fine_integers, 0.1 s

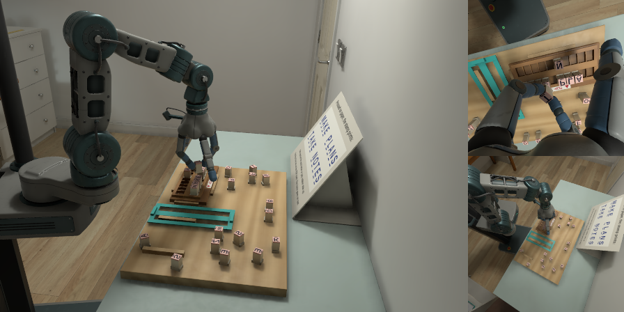R 466 53 115, 1 0 -100, 95 31 1, 17, tips 0 -17 157, 120 0 141, 0 18 157, -120 0 142. Base. Camera 427 -978 635, 13 89 -43, 99 -12 3
46592,5274,11533,18457,25339,75,1655,0,-1738,15739,12012,0,14146,0,1817,15696,-12006,0,14177,0,0,0

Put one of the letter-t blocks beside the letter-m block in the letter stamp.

42935,2015,11362,22959,21479,-68,1358,0,-1642,15669,11747,0,14314,0,1633,15626,-11954,0,14143,-5,2,-1
